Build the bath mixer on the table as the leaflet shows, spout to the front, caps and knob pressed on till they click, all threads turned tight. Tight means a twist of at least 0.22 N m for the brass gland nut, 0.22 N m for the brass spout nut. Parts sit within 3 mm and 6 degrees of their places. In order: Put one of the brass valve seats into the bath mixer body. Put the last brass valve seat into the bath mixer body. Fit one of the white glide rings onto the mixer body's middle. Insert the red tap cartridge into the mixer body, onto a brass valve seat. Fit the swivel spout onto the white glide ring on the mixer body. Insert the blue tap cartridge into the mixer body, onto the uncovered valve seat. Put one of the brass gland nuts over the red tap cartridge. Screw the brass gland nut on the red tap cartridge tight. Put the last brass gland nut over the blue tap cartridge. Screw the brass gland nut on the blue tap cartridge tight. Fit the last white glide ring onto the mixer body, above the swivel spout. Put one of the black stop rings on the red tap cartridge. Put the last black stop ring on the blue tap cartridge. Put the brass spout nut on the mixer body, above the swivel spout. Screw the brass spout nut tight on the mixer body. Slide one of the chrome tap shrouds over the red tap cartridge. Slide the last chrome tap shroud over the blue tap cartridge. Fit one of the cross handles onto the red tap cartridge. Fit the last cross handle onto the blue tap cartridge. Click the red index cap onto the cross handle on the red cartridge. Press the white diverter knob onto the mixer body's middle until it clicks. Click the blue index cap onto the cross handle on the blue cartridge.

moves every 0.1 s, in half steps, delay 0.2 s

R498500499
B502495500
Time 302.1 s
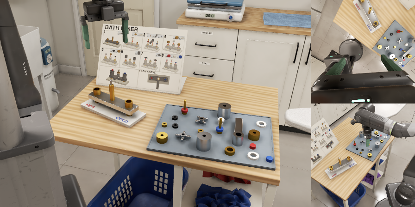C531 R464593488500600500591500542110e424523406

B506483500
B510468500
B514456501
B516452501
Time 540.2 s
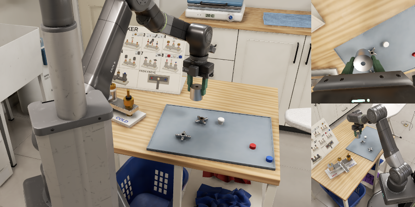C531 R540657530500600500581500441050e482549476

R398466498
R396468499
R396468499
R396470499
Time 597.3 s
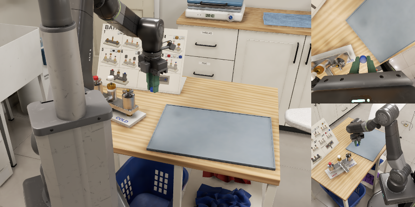C531 R497648518501600500569500427020e458531458

R413504545499482502500
R433514533502488501500
R464526515
R489524504
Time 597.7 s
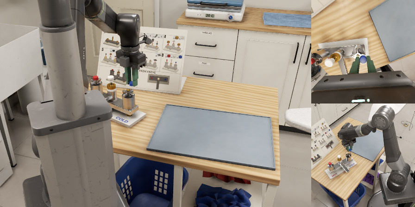C531 R477648529500600499580499440020e450532462

R498512499
hold
hold
hold
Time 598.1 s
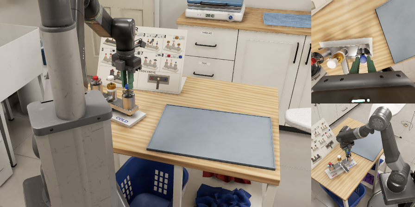C531 R475653530500600500580500440020e448533465

hold
hold
R501498496
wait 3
R498502499
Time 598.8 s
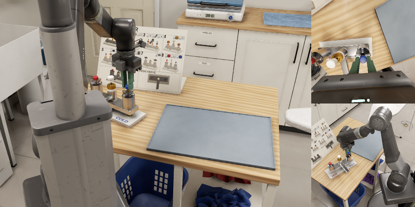C531 R475652530500600500580500440020e449533465

R500508500
R498514499
R498516499
R498510499
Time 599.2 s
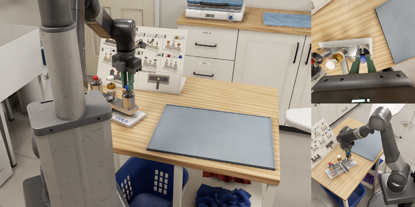C531 R475654530500600500580500440020e449534465

R500504497
hold
hold
R500508497
R500514497
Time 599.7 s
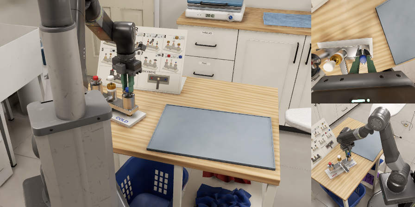C531 R475656530500600500580500440020e449534467

R500520497
R500524497
R500526497
R500524497
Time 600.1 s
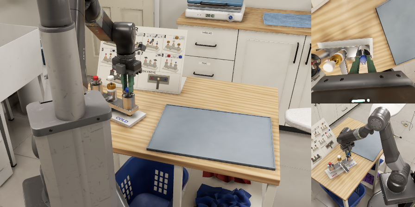C531 R475656530500600501580501440020e449535467

R500514497
R500504497
R500502497
hold
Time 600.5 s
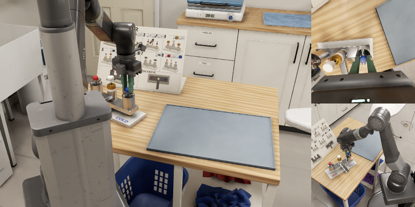C531 R475656530500600501580501440020e449535467

hold
R498498499500500500500
hold
hold
hold
R500498497500500500523
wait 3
R498500499
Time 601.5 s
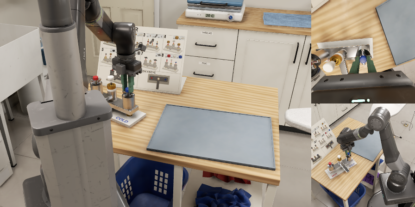C531 R475656530500600501580501440022e449535467

hold
R498492499
R498474496
R496454492
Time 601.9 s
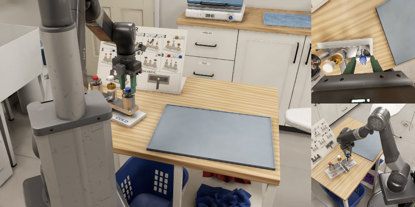C531 R475656530500600500580500440043e449535467

R494436485
R490422478
R483414473
R479416472
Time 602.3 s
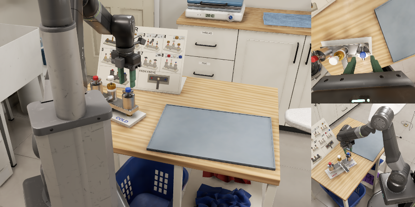C531 R474647529500600501580501440043e448531461

R479424472
R481438476
R484462482
R488484490
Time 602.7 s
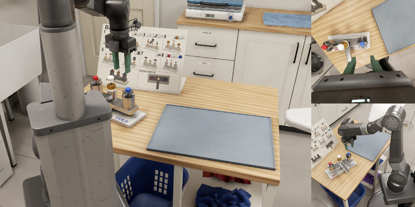C531 R470630523500600501580501440043e445526446

hold
R498498499
hold
hold
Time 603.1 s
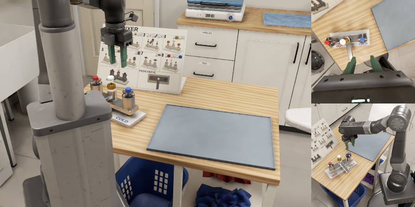C531 R468624521500600501580500440043e444525441

hold
hold
hold
hold
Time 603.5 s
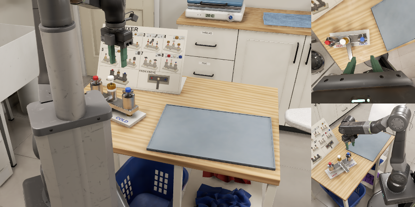C531 R468624521500600501580500440043e444525441

hold
hold
hold
hold
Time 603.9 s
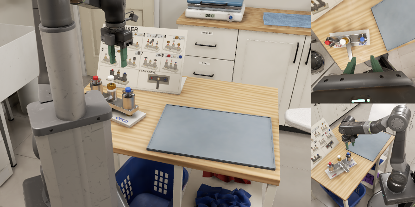C531 R468624521500600501580500440043e444525441

done
